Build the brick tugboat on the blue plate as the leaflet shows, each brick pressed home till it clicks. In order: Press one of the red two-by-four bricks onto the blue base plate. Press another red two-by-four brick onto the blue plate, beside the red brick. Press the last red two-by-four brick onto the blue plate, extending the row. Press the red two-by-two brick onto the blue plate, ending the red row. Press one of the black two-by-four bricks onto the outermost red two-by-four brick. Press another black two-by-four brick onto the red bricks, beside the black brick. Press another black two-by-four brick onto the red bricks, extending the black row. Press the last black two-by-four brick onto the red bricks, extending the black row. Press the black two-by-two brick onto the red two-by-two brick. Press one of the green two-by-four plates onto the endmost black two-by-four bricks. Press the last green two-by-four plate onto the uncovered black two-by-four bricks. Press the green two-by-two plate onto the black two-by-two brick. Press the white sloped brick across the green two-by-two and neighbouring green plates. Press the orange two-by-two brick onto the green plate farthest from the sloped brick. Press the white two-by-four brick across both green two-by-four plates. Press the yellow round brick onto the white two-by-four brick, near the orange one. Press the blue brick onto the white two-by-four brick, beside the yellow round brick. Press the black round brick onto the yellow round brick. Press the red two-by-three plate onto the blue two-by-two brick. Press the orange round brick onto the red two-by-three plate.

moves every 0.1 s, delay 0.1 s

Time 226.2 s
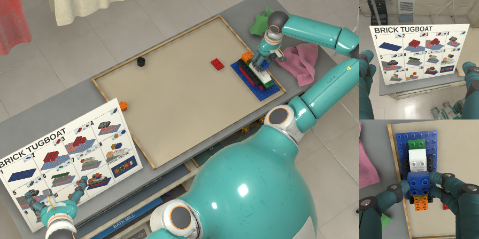C561 R594895533500600500416500446025t500479645i512521646m488521646e655823492 L433832384479558578593488534126t500575645i512426647m488426647e481848295

R499510502
R499514502
R500515501
R500512500
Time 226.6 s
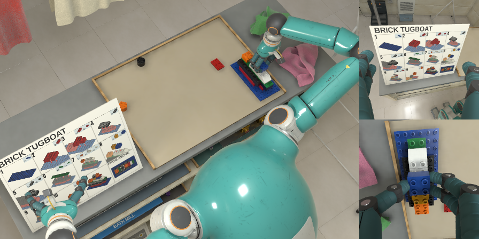C561 R594899533500600500416500446025t500479645i512521646m488521646e655824494 L433832384479558578593488534126t500575645i512426647m488426647e481848295

R500507500
hold
hold
hold
R499501500
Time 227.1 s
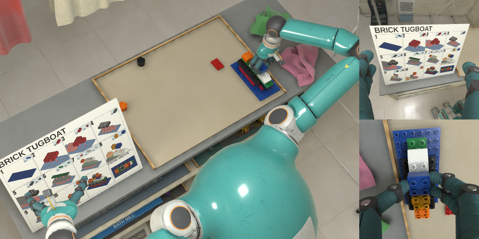C561 R594901533500600500416500446025t500479645i512521646m488521646e654824494 L433832384479558578593488534126t500575645i512426647m488426647e481848295

R499500499
hold
R500500499
R500500500
R499500501
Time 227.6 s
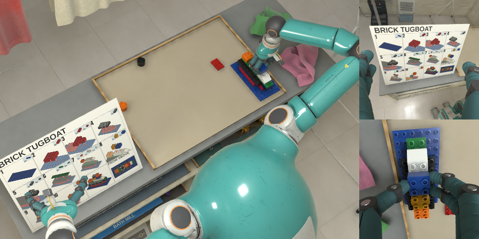C561 R593901533500600500416500446025t500479645i512521646m488521646e654824494 L433832384479558578593488534126t500575645i512426647m488426647e481848295

R500503501499500501500
R501506500499500502500
R501509500
R500511500499500501500
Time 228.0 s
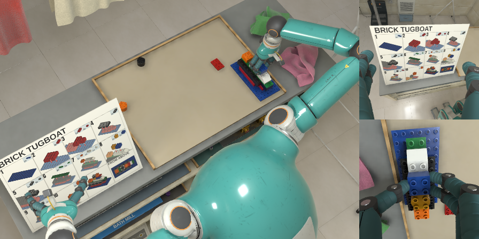C561 R594902533498600499416498446025t500479645i512521646m488521646e654824494 L433832384479558578593488534126t500575645i512426647m488426647e481848295

R500509500
R500510500
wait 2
R500503500t500514495i500488497m500488497
R500498500t500501500i500499500m500499500
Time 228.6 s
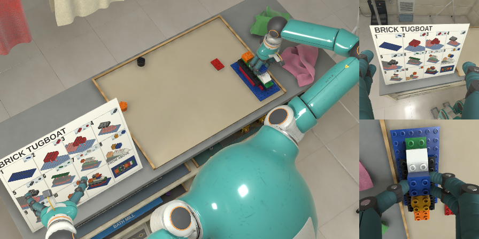C561 R594903533497600499416497446025t500479644i512521646m488521646e655824494 L433832383479558578593488534126t500575645i512426647m488426647e481848295

R500498500t500499500i500501500m500501500
Rt500498500i500502500m500503500
Rt500498500i500503500m500503500
hold
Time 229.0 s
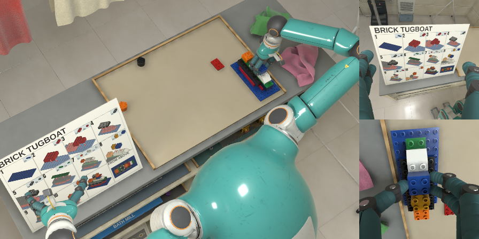C561 R593902533497600498416497446031t500476645i512523647m488524647e655824494 L433832384479558578593488534126t500575645i512426647m488426647e481848295

R500498501t500497500i500504500m500503500
R497488501t500494500i500507500m500506500
R491479501500499500500t500494500
R475482502500496500500
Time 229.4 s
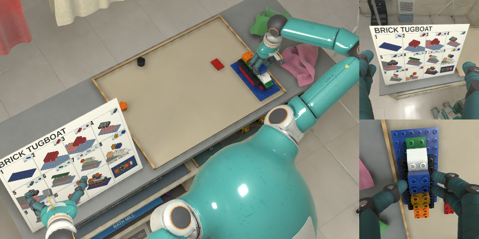C561 R593900534497600498416497446038t500473645i512527647m488527647e655824494 L433832384479558578593488534126t500575645i512426647m488426647e481848295

R459491504500494499500t500497501
R449500506500493499500
R446506506500493500500t500499500
R446508505500492500500
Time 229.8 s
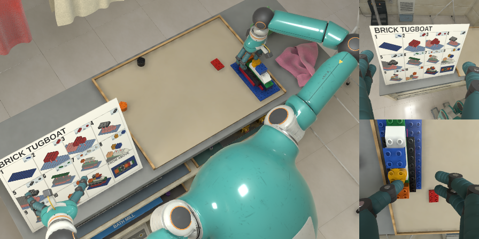C561 R578895536498600498420498440047t500468646i512531647m488531647e647831507 L433832384479559578593488534126t500575645i512426647m488426647e481848295

R446508505500492500500e455529535
R446509506500493500500
R446509506501493500500
R447509506501492500500
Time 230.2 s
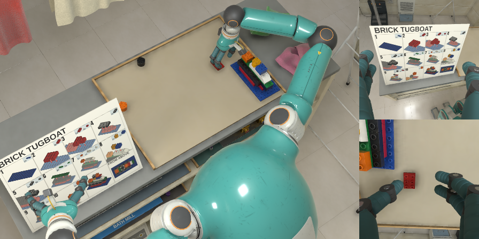C561 R555899539499600498427498431047t500468645i512531647m488531647e628844523 L433832384479559578593488534126t500575645i512426647m488426647e481848295

R446508506501492500500
R446508506501493500500
R445509505501493500500
R446509505501492500500e445508500
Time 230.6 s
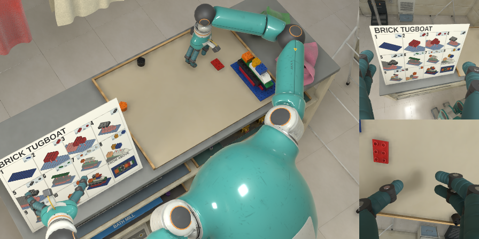C561 R529903543500600499436499423047t500468645i512531647m488531647e599854531 L433832384479559578593488534126t500575645i512426647m488426647e481848295

R446509506501492501500
R447508506501493501500
R447509505501493500500
R449509505501493500500
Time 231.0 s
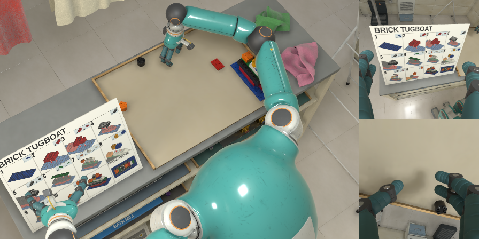C561 R508906547500600499445499417047t500468645i512531647m488531647e580856530 L433832384479559578593488534126t500575645i512426647m488426647e481848295

R452508505501493501500
R459507505501494501500
R467506504501496501500
R477506504501497501500
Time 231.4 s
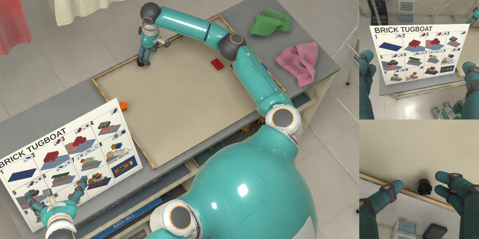C561 R488909549501600499453500412047t500468645i512531647m488531647e557857521 L433832384479559578593488534126t500575645i512426647m488426647e481848295

R486505503
R494503501
R498501500
hold
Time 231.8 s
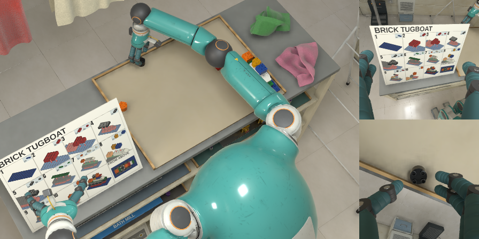C561 R481911550500600500456500410047t500468645i512531647m488531647e547857515 L433832384479559578593488534126t500575645i512426647m488426647e481848295

R500500501
hold
hold
R501506501
R501512501
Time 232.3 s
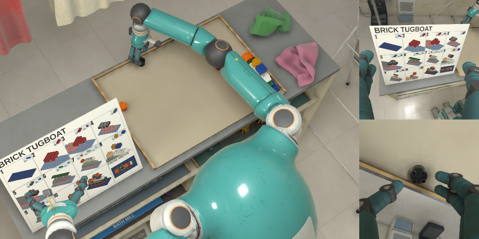C561 R481912551500600500456500410047t500468645i512531647m488531647e547857515 L433832384479558578593488534126t500575645i512426647m488426647e481848295

R500517501
R499517500500499500500t500504500i500495500m500495500
R500515500t500512500i500487500m500488500
R500511500t500512500i500487500m500488500
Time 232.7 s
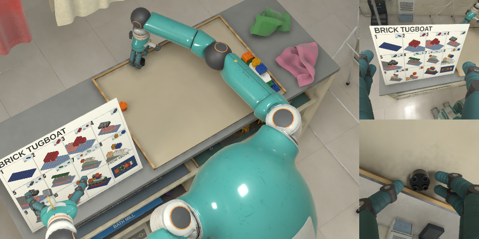C561 R481918551500600500456500410042t500470645i512529647m488529647e547860515 L433832384479558578593488534126t500575645i512426647m488426647e481848295

R500505500t500512500i500487500m500487500
Rt500504499i500496499m500496499
Rt500513495i500490496m500490496
Rt500523489i500482492m500483492
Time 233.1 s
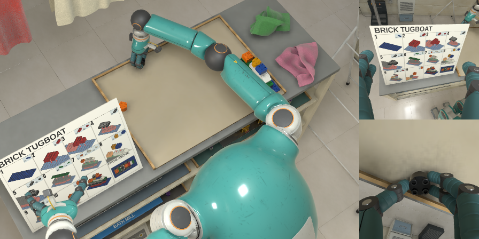C561 R481920551500600500456500410025t500478646i512520648m488520647e547862515 L433832384479558578593488534126t500575645i512426647m488426647e481848295

R500499500t500528486i500478490m500479491
R502488500i500479491
R506477500500501500500t500527487i500477491m500478492
R518472499500503500500m500478491e525485518
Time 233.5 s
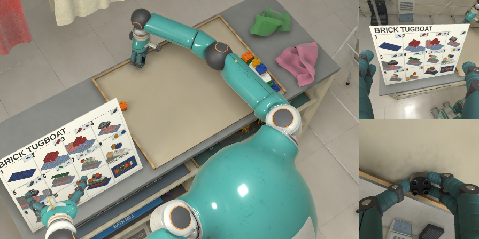C561 R482917551500600500456500410022t500480645i512519647m488519646e548861516 L433832384479558578593488534126t500575645i512426647m488426647e481848295

R533473498500505500500
R545480498499507500500
R551488498499507499500
R553490498499507499500
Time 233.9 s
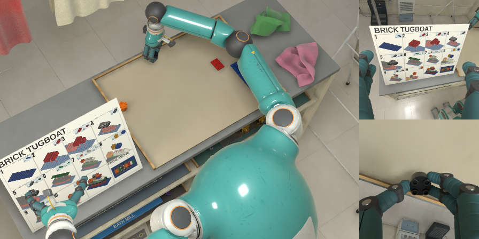C561 R497907550500600500449500414022t500480645i512519647m488519646e564856525 L433832384479558578593488534126t500575645i512426647m488426647e481848295

R554491497499508500500
R554491497499508500500
R555491497499508499500e555490506
R554491497499507499500
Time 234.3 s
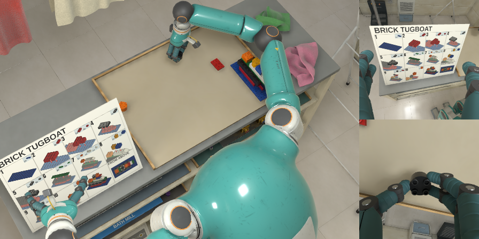C561 R522903547500600500439500421022t500480645i512519647m488519646e595854531 L433832384479558578593488534126t500575645i512426647m488426647e481848295

R554492497499507500500
R554491497500508500500
R554492497500508499500
R553491497499507499500
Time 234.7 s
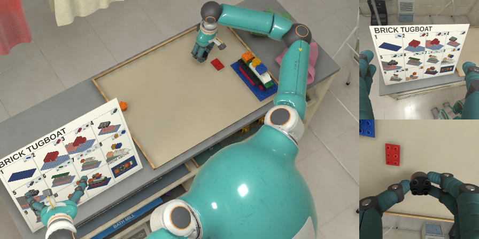C561 R543899545500600501431500428022t500480645i512519647m488519646e612850529 L433832384479558578593488534126t500575645i512426647m488426647e481848295

R553491497499507500500
R553491497499507500500
R553491497500508500500
R551492497500507499500
